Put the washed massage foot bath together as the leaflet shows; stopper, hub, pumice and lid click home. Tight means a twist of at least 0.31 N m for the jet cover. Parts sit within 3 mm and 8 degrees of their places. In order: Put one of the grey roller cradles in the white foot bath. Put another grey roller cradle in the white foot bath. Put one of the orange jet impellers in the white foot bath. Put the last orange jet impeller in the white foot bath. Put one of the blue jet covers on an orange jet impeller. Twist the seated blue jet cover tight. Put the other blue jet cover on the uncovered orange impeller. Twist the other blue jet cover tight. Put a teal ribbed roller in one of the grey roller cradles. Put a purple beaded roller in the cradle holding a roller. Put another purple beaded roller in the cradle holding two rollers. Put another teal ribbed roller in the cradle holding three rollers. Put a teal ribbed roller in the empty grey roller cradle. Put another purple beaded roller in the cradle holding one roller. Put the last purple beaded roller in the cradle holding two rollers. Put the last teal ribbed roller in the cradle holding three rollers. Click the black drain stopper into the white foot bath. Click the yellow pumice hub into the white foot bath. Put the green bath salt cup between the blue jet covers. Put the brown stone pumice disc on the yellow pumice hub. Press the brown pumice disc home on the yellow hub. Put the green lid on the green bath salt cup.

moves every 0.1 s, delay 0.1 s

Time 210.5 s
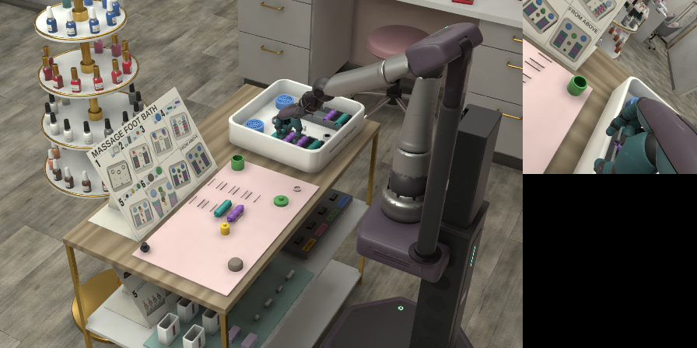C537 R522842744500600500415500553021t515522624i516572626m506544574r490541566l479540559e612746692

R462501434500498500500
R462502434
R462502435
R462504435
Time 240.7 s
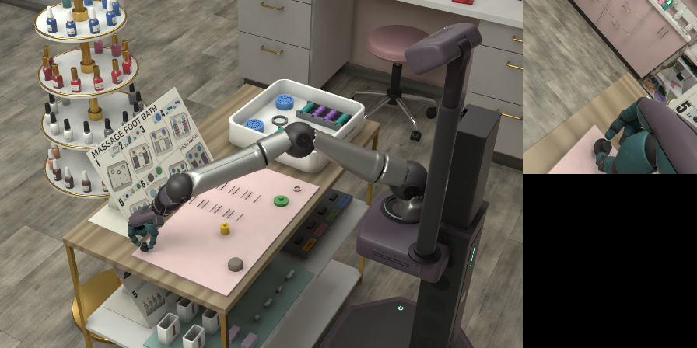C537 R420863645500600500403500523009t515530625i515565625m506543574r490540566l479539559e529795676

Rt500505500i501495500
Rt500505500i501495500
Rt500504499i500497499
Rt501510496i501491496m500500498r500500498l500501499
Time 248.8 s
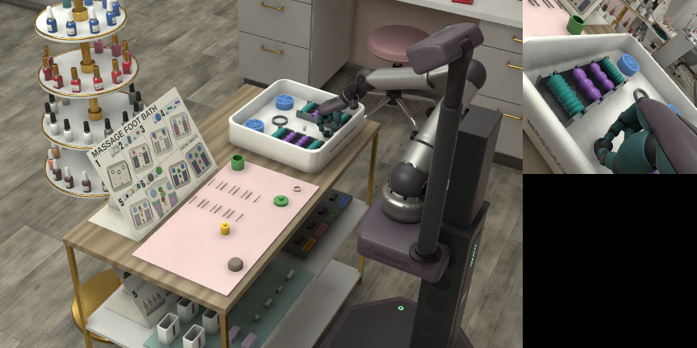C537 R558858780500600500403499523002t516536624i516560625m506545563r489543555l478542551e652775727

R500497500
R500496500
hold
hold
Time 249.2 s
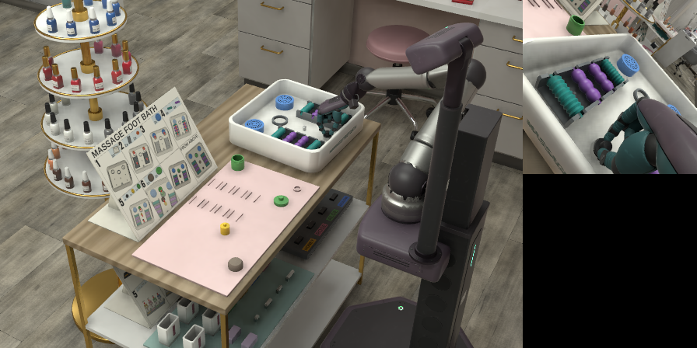C537 R558857780500600500403500522002t516535624i516560625m506545563r489543555l478542551e652774727

hold
R500496499t500508498i501492498
Rt499500500i500499500
R501495499t500498500i500502500
R501494499t500496500i500504500
R500485499t500488500i500511500m500500502r500499502l500499501
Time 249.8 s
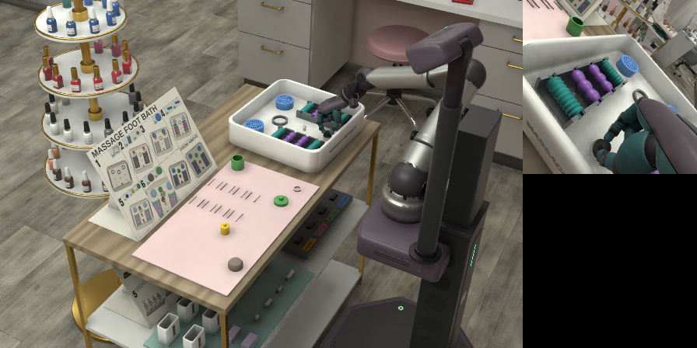C537 R558856780500600500403500523005t515533625i516561625m506545563r489543555l478542551e652774726

R497476495t500485500i500514500m500500504r501496504l501497503
R488470481t500489500i500509500m500499504r500499505l501498506
R477470465m500500506r500499503l501499503
R467476451m500500506r500501504l500500502
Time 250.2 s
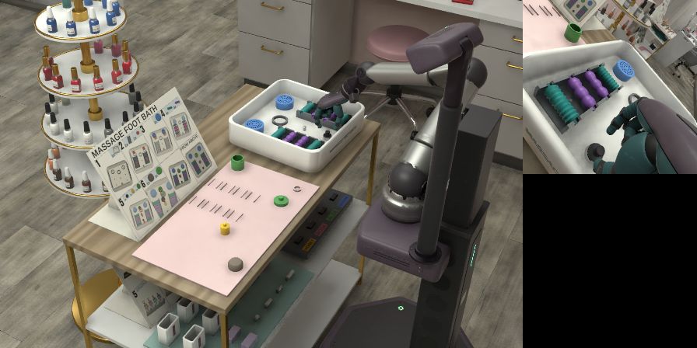C537 R557850778500600500403500523025t515520625i516574625m506545566r490541559l478540554e651771724

R462483443m500500505r500501504l500500502
R460489440m500499504r500501503
R460492438r500500502
R460494438l500500502
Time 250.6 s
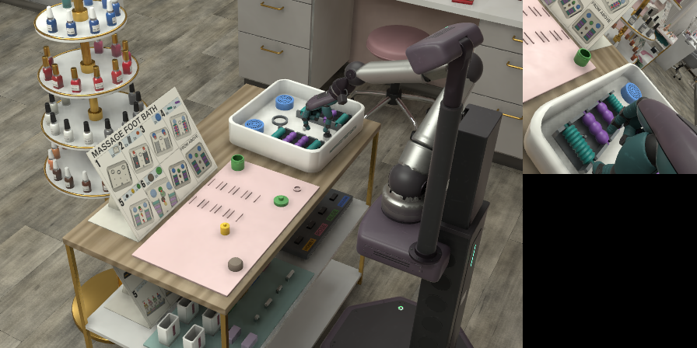C537 R546844762500600500403500523026t515518625i516575625m506544573r490542564l478540557e644762716

R460496438r500499501
R460497438r500499501l501500501
R459498438l501500501
R459498439
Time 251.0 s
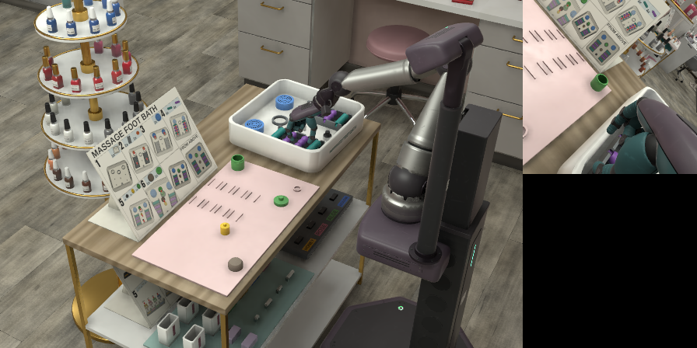C537 R532842743500600500403500523026t515518625i516575625m506543574r490541565l478540559e633753707

R459499438l500499501
R460499439
R461500439e461489470
R463500443e466493478
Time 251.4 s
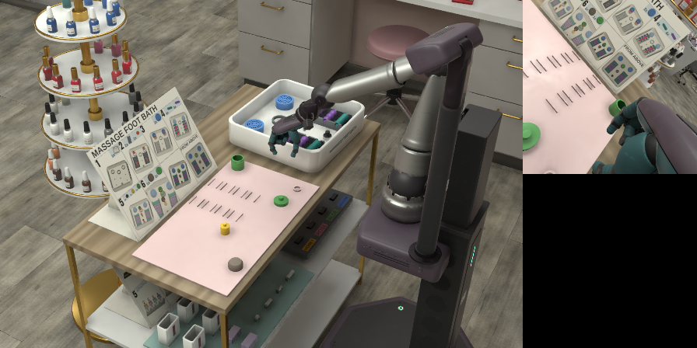C537 R518842724500600500403500523026t515518625i516575625m506543574r490541566l478539560e619747697

R465500446e470496489
R467501449e472500500
R467501449e471502509
R466503449e467504512
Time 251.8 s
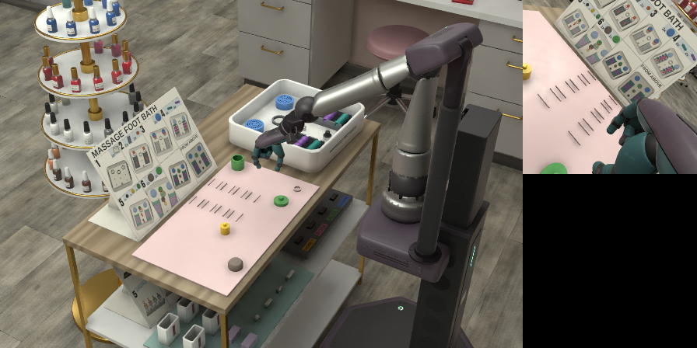C537 R506842707500600500403500523026t515518625i516575625m506543574r490541566l478539560e609746692

R465504447
R464506445
R463508443
R462510441
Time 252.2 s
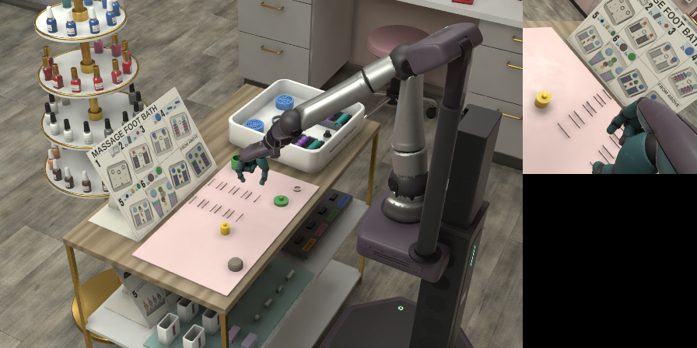C537 R494843691500600500403500523026t515518625i516575625m506543574r490541566l478539560e598747696

R462516441
R464521444e441519498
R472526456
R482527469
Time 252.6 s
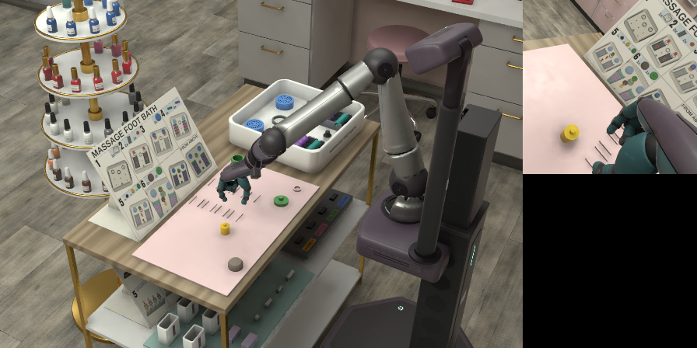C537 R481848673501600500403501523026t515518625i516575625m506543574r490541566l478539560e580751697

R491520483
hold
hold
hold
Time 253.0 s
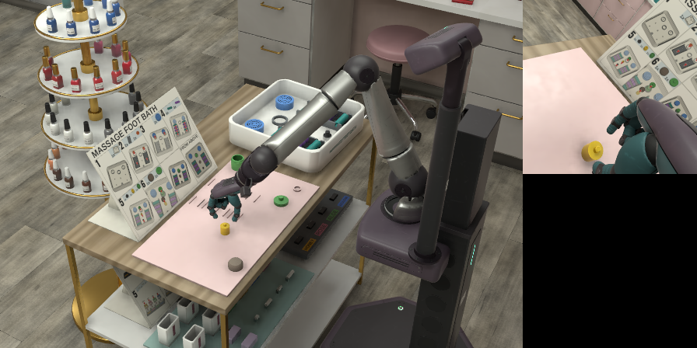C537 R476855665500600500403500523026t515518625i516575625m506543574r490541566l478539560e570755696

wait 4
R502499501
hold
hold
hold
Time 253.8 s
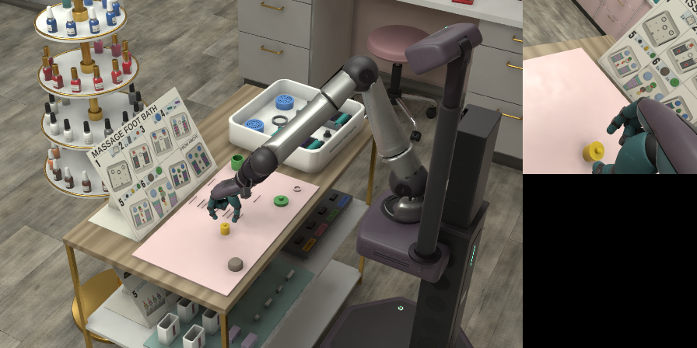C537 R476856665500600500403500523026t515518625i516575625m506543574r490541566l478539560e570755696

R502509501
R502519501
R502526501
R501525500
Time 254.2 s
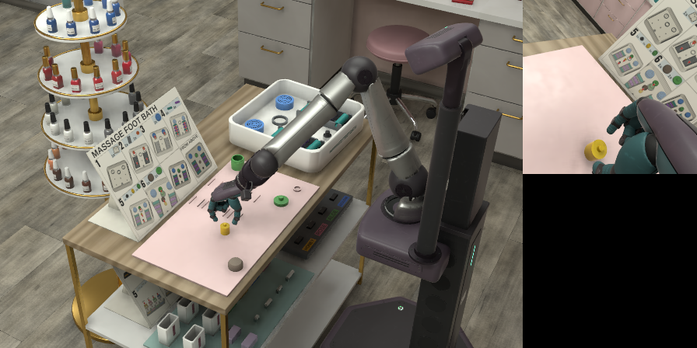C537 R476859665500600500403500523026t515518625i516575625m506543574r490541566l478539560e569756696

R501517500
hold
hold
hold
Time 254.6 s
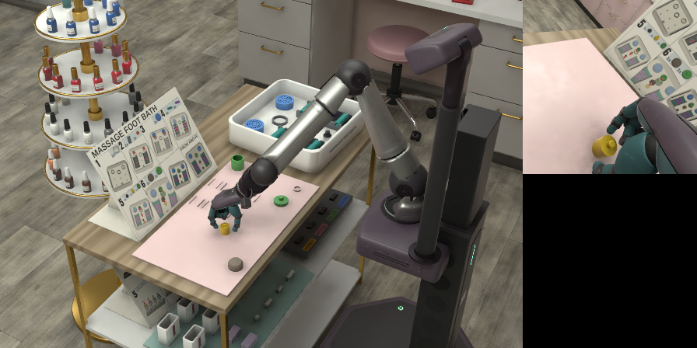C537 R476865665500600500403500523026t515518625i516575625m506543574r490541566l478539560e565758695

hold
Rt500506500i500496500
hold
Rt500505500i500496500
Rt499505500i499496500
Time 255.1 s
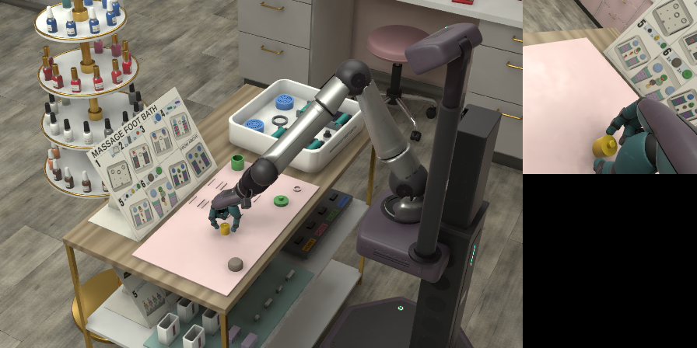C537 R476865665500600500403500523019t515523625i516571625m506543574r490541566l478539560e565758695

Rt499505500i499496500
Rt500505500i500496500
Rt500505500i500495500
Rt501504499i501496499
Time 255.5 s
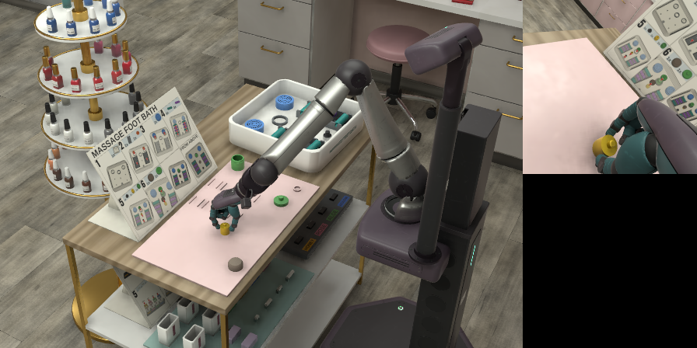C537 R476865665500600500403500523013t515528625i515568625m506543574r490541566l478539560e565758695

Rt501514496i502487496m500500497r500500498l501501498
Rt502523492i503478493r500500497
R502492501t502525491i503477492m500500497r500500497l501500497
R503479503t503525491i504476492m500500497r500500497l501500497
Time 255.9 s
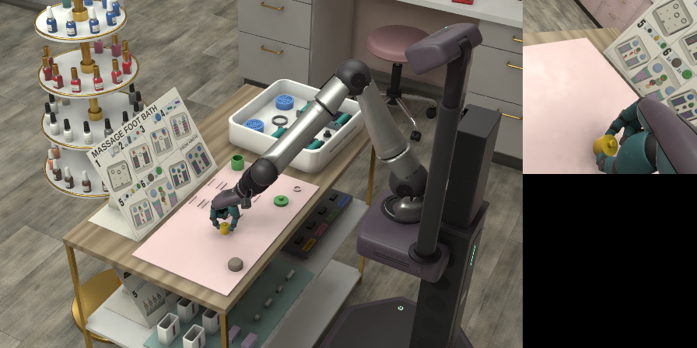C537 R476865665500600500403500523010t515530624i515566625m506543572r490541564l479540558e565758695

R507466513i504476491m500500497r500500497
R514458528m500500497r500500497l500500498e539484513
R521459543m500500497r500500497l500500498
R526466555
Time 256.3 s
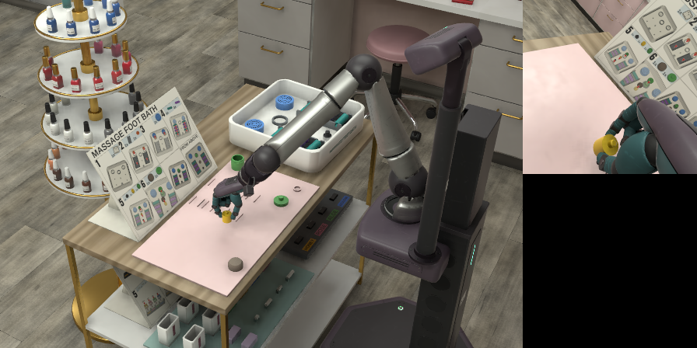C537 R478855670500600500403500523009t515530624i515565625m507544568r490540560l479539555e572754696

R530474562m500500497r500501497l500501498
R531480565
R532484567m500500497l500501498e546493511
R532488567
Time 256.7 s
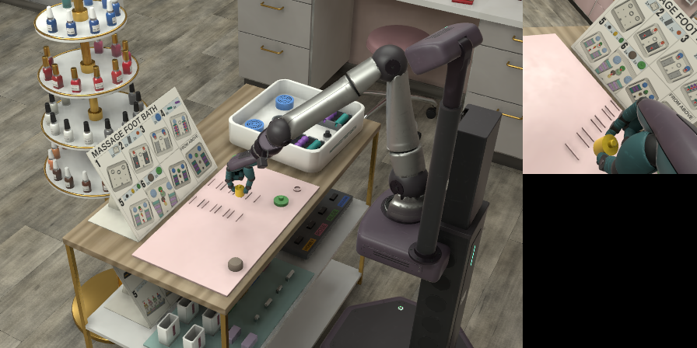C537 R488846689500600500403500523009t515530624i515565625m507544565r490541557l479540552e589749699

R533490568m500501498r499501499l500501499
R533491568
R533493569
R533494569e538511533
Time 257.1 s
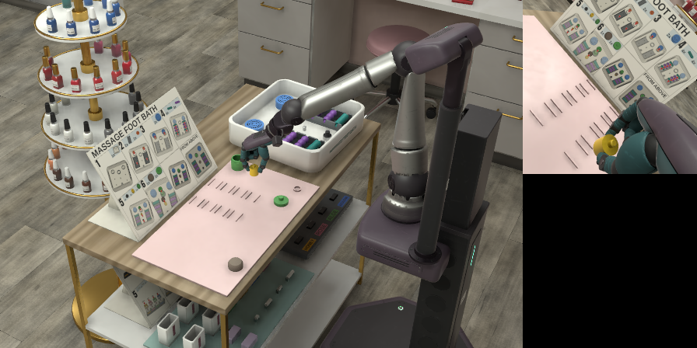C537 R499843710500600500403500522010t515530624i515565625m507545562r490542556l478541551e602748703

R533495570e539515537
R533495570
R533496569
R533497568
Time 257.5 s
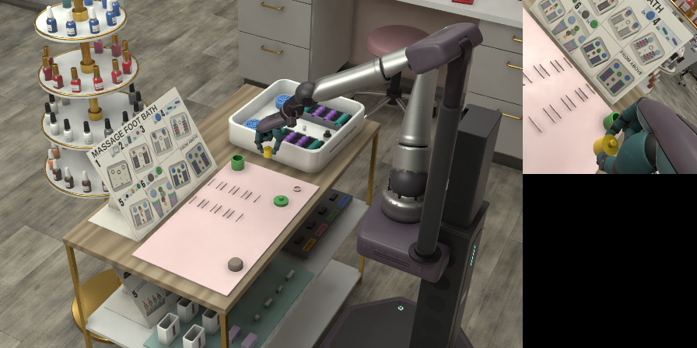C537 R509842732500600500403500522010t515530624i515565625m507545562r490542556l478541551e615752713

R533498568
R533499568
R533499568
R533500568e529531530
